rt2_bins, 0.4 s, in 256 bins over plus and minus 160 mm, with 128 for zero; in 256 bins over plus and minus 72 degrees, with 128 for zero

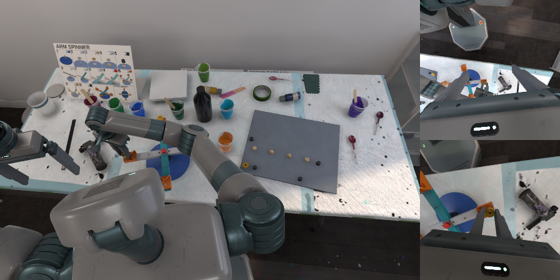R 539 199 133, 0 0 -100, 53 85 0, 27. L 303 277 484, 0 0 -100, 0 100 0, 128. Base. Camera -55 -139 1098, 51 -3 -86, -18 -98 -7

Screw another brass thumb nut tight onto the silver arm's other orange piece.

0 127 128 127 128 128 74 254 128 128 128 128 128 128 0 128 128 128
